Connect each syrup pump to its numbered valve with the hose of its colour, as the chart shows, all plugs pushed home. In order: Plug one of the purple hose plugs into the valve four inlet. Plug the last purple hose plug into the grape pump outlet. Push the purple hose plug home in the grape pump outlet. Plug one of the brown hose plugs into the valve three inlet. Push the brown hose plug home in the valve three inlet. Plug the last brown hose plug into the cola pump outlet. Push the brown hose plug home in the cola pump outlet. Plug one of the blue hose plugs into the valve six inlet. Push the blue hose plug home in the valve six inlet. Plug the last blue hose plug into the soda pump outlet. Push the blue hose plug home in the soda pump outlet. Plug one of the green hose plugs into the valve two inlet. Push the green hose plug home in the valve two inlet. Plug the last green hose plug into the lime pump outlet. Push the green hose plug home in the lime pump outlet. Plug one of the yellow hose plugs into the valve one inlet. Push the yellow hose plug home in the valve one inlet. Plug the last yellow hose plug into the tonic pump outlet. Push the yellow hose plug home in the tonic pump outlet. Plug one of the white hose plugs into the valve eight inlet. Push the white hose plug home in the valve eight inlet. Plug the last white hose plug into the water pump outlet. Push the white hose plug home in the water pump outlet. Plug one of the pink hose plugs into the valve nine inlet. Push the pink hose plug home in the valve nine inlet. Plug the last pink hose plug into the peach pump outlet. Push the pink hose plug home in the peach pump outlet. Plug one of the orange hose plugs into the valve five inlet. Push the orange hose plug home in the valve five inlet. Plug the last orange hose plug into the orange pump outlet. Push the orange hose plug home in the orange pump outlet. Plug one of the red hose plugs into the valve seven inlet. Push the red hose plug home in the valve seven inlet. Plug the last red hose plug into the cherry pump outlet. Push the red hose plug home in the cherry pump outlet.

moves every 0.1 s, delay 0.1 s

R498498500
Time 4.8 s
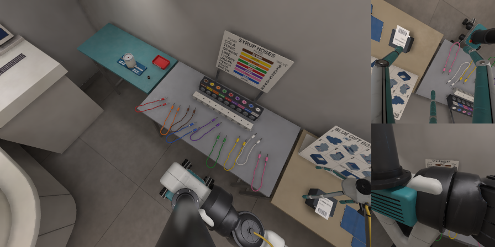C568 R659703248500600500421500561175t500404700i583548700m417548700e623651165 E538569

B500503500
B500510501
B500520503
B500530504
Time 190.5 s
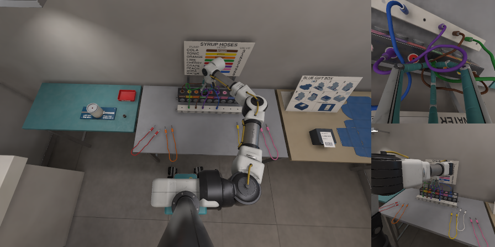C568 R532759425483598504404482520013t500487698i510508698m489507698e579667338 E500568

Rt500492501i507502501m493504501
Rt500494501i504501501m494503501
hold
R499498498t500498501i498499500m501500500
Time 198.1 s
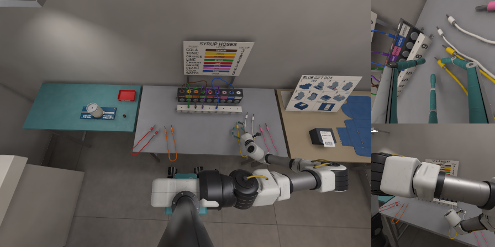C568 R597780358496560580503580440047t500471700i526515700m474515699e640665261 E500568

R502522505499503500500t500505500i496497500m504498500
R501518502t500505500i496497500m504498500
R500513499t500505500i495498500m504498500
R499507499t500505500i495498500m504497500
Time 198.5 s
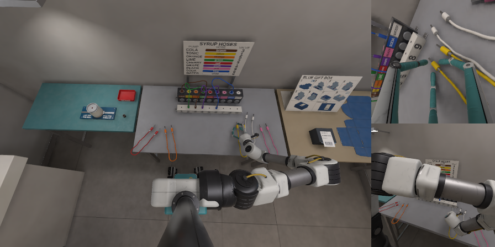C568 R598788360498561579501579439033t500478700i520511700m479511699e638670267 E500568

R499504499t500505500i495498500m504498500
R499503499t500505500i495499500m504499500
Rt500505500i496499500m504500500
Rt500505500i496500501m504500501
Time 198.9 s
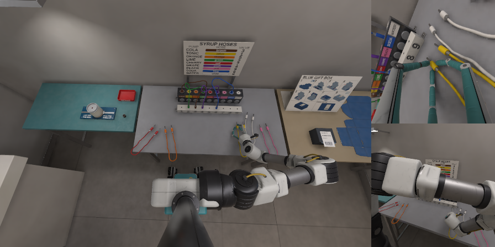C568 R598789360498561579501579439019t500485700i514506699m484506699e638671268 E500568

Rt500505500i496500501m504501501
R499500499t500505500i496500501m504501501
Rt500502500i498501500m502502500
Rt500506497i491497496m509498497
Rt500512495i484493493m516494494
Rt500514494i481491492m519492492
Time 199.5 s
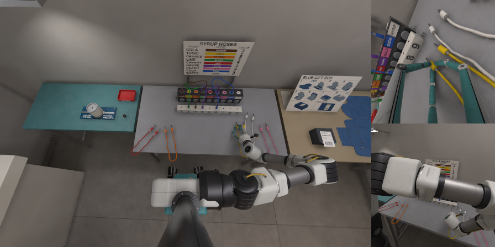C568 R598789360498561579501579439012t500489700i511504699m487505699e638671268 E500568

Ri482492493
R499499498
R499496498
R499491498
R498483498
R498474499500501503500t500509498i481491492m518491493
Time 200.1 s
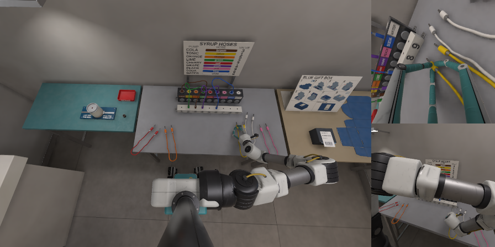C568 R598788360498561579501579439008t500493697i510504699m488505699e638670267 E500568

R498466500498504507500
R496461501496508515500
R492457503494512522500t500508497m519492493
R485459505492516527500
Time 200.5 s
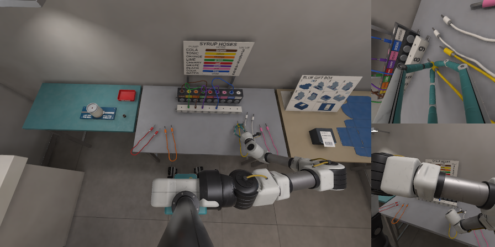C568 R598778360496563577489577437008t500493698i510504699m488505699e641663259 E500568

R479462509491518531500
R474468510489520532500i480492491m519492492
R471474512488521532500
R470479511487522531500
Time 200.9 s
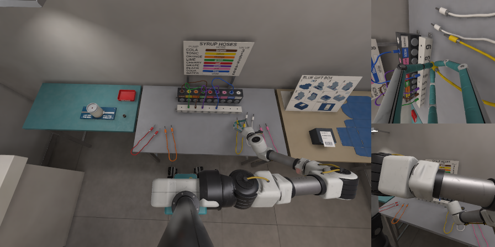C568 R591766363489569571451559435008t500493698i510504699m488505699e641660255 E500568

R469484511487522530500
R469487510486523530500
R469489509485523529500
R468491507483524528500
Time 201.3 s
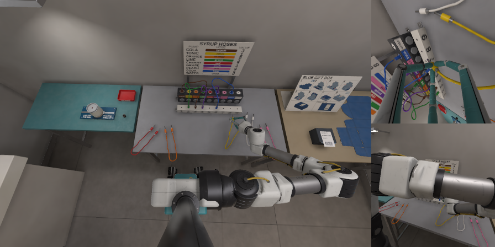C568 R582762366482574565423531444008t500493698i510504699m488505699e641660257 E500568

R469492507483524527500t500507498i479492491m520492492
R468494506482525526500
R468495506481525525500
R466495505480525524500i479494491e495502525
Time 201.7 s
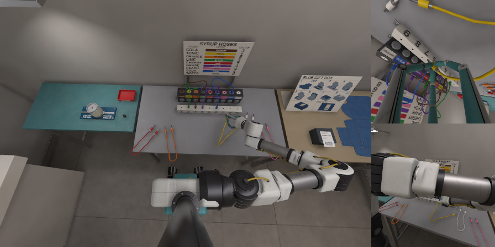C568 R572760368474578557406494466008t500493698i510504699m488505699e640662263 E500568

R465496505480526523500e495500526
R464497505479526522500e493503528
R463498505478526522500e493504527
R460498505478526521500e491504530
